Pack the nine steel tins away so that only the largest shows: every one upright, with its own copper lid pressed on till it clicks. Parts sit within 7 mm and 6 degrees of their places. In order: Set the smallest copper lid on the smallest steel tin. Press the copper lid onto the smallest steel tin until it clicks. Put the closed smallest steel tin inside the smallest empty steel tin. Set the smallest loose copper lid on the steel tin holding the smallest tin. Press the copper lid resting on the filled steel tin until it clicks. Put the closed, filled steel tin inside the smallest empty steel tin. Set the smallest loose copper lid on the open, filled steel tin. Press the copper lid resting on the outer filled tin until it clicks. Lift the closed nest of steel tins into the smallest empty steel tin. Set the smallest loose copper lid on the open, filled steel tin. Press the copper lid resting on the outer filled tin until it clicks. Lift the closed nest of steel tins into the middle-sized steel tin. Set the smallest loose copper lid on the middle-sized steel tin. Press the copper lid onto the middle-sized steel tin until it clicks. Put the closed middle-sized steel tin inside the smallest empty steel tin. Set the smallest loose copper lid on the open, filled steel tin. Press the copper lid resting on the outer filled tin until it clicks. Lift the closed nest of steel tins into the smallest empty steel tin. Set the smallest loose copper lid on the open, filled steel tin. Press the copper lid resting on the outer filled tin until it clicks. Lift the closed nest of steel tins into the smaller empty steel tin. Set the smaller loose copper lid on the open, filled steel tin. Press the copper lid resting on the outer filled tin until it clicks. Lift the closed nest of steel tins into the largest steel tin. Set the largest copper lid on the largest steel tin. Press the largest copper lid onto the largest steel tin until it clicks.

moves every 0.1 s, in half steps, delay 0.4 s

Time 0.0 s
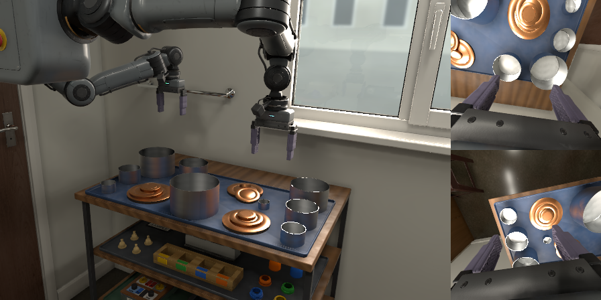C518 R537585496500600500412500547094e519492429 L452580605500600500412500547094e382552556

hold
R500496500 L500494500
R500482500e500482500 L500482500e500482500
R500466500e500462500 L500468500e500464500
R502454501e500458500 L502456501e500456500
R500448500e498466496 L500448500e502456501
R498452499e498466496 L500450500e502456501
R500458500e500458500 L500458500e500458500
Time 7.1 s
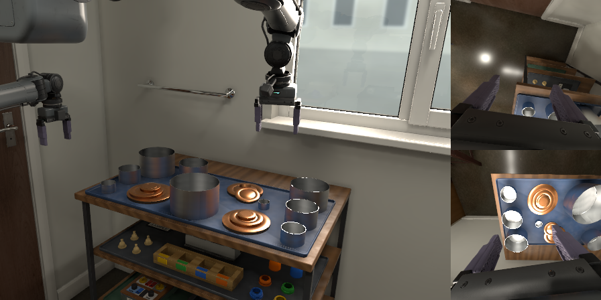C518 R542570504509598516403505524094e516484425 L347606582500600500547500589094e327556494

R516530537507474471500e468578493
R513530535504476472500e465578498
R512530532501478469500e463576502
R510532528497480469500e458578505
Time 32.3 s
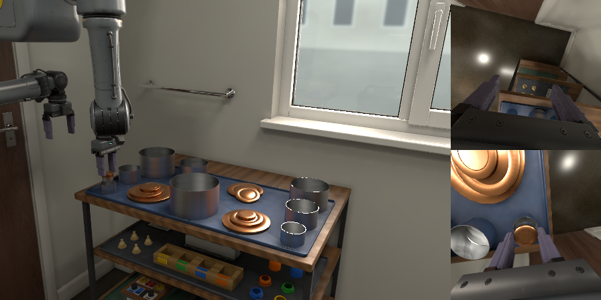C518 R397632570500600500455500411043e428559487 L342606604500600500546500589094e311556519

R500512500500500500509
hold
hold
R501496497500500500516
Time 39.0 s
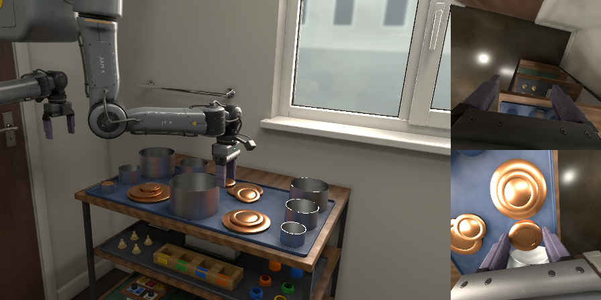C518 R498617527501600500454500411060e422559484 L342606604500600500546500589094e311556519

R405500543
R404500541
R403500543
R403500543
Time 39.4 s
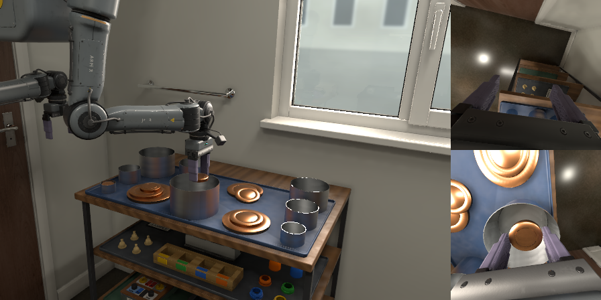C518 R476617536501600499454500411060e413558475 L342606604500600500546500589094e311556519

R405500543
R405502543
R402502542
R402500542
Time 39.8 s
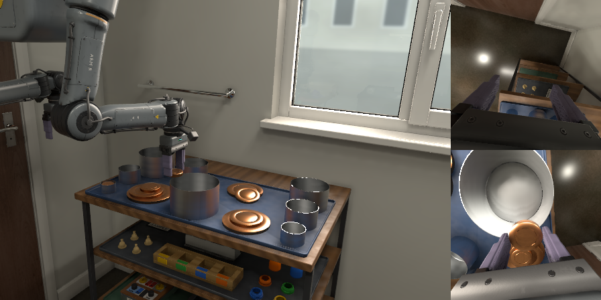C518 R457617544501600500454500411060e415557466 L342606603500600500546500589094e311556519

R405498543
R405500543
R403502543
R405510543
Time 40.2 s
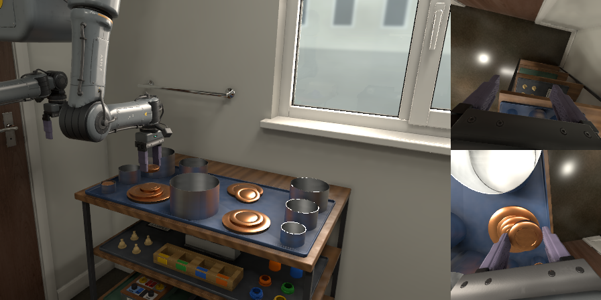C518 R435618553501600500454500411060e423557466 L342606603500600500546500589094e311556519

R408520541
R421540534
R438558528
R465558516
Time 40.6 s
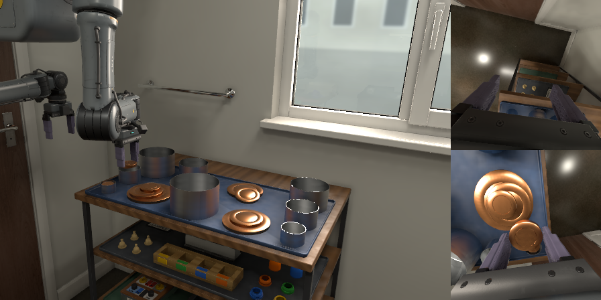C518 R411619564501600499454500411060e427559476 L342606604500600500546500589094e311556519

R485544506
R496524500
R500508500
hold
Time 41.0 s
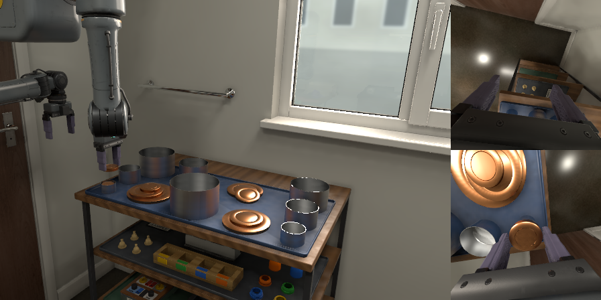C518 R398628570501600499454500411060e428559487 L342606604500600500546500589094e311556519

hold
R502502499503500505500
R504506498507500510500
R507512496510500515500e483500464
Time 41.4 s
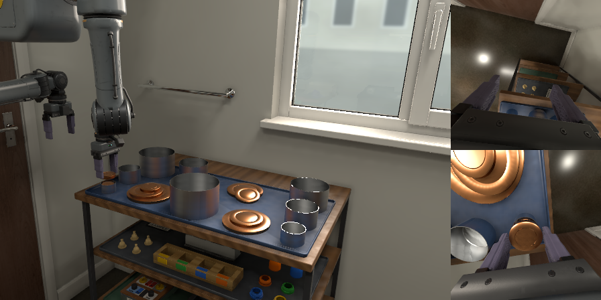C518 R397633570500600500454500411060e429559488 L342606604500600500546500589094e311556519

R505518497511500521500e473498460
R501518497510500520500e476498472
R502514499508500512500e485500485
R500510500503500505500e493500495
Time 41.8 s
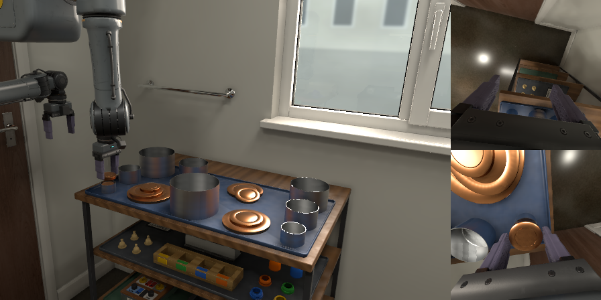C518 R398634570493600504454501411060e427559483 L342606604500600500546500589094e311556519

R498508501
R499506503
R498502501
R496500502
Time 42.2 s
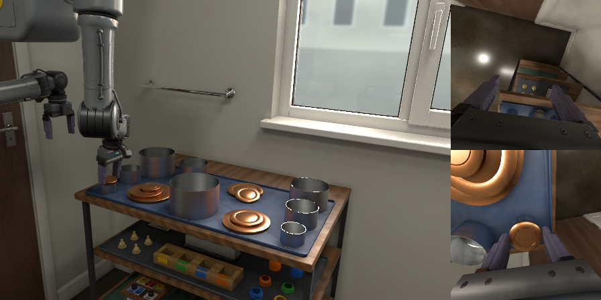C518 R398638569483598509454500411060e423559479 L342606603500600500546500589094e311556519

R495500503
R495500503
R495500503498500496500
R495502503495500491500
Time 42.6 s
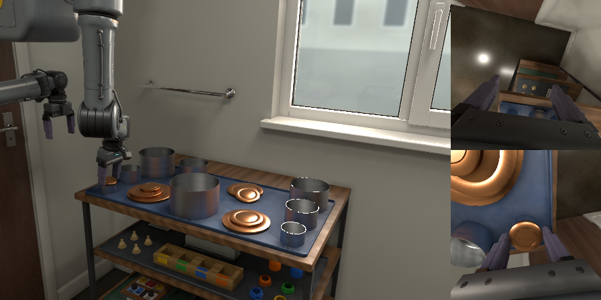C518 R397638570483598509454500411060e423559480 L342606603500600500546500589094e311556519

R496504502494500488500
R496504502493500486500
R498504501493500486500
R499504503494500488500
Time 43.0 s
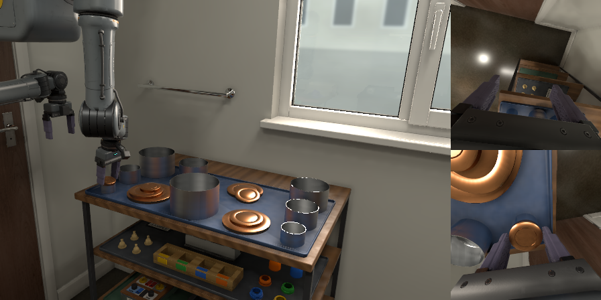C518 R396639570486599508454500411060e425559482 L342606603500600500546500589094e311556519

R500504500494500488500
R498504501495500491500
R500504500497500495500
R500502500
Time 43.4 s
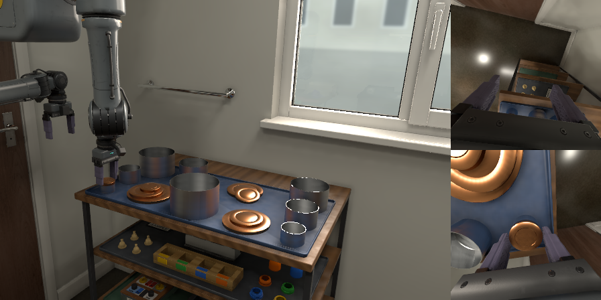C518 R396640571496600502454500411060e428559488 L342606604500600500546500589094e311556519

hold
hold
R500500500500500500510
R500500500500500500507
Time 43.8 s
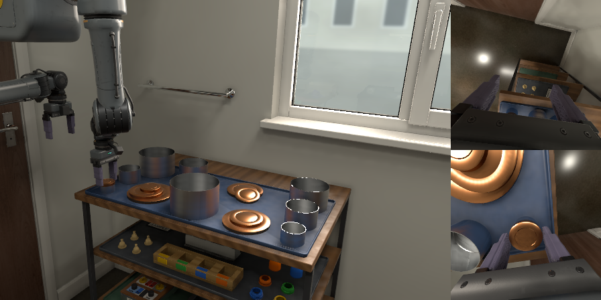C518 R396640571501600500454501411060e428559491 L342606603500600500546500589094e311556519

hold
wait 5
R500498500
R500490500501500502500
R500482500
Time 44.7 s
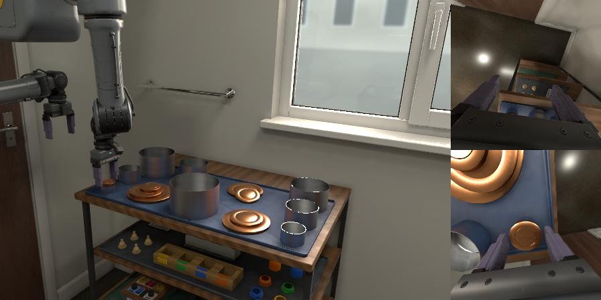C518 R396640571501600500454501411067e428559491 L342606604500600500546500589094e311556519

R500486500
hold
hold
R499500498498500501476
hold
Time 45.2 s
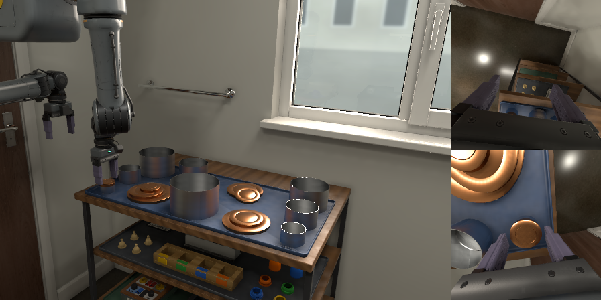C518 R396638571501600500454501411067e428559490 L342606603500600500546500589094e311556519

R500500500500500500500
hold
hold
hold
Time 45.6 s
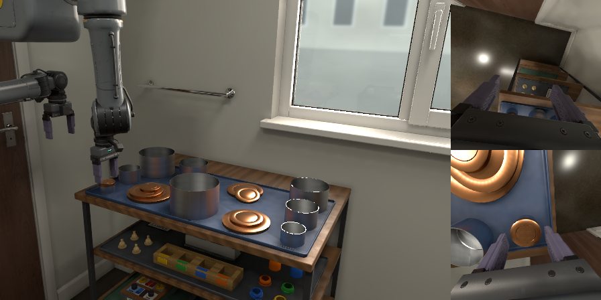C518 R395637571500600500454500411067e428559490 L342606603500600500546500589094e311556519

R500502500
R500510500
R500518500
R500520500
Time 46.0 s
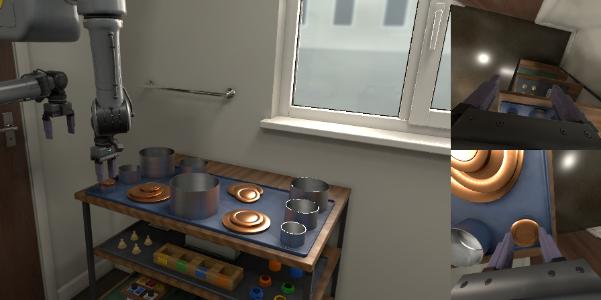C518 R396638571500600500454500411043e428559490 L342606604500600500546500589094e311556519

R500518500
R499522498
R499524498
R500524500
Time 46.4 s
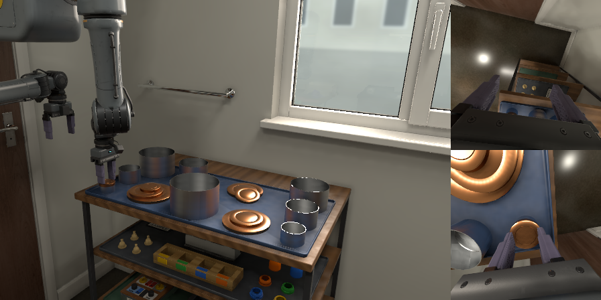C518 R395639571500600500454500411043e428559491 L342606603500600500546500589094e311556519

R500522500
R500512500
R501502497
R500494500
